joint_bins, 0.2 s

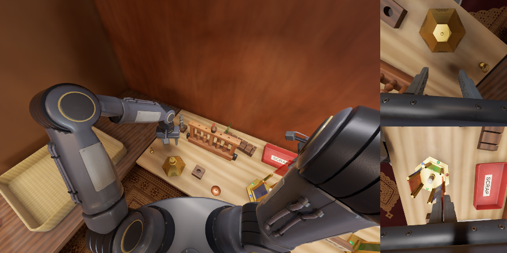R joints -72 25 -125 117 10 62 61, 259 -406 272, 0 1 -100, 89 -46 0, 2. L joints -12 36 6 104 -30 51 38, 442 108 161, 0 0 -100, 0 100 0, 55. Torso joints 579. Base. Head 0 50. Camera 48 0 770, 64 0 -77, 0 -100 0

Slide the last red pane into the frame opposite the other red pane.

134 122 135 131 124 119 130 0 128 128 128 128 128 128 128 129 128 128 128 128 128 128
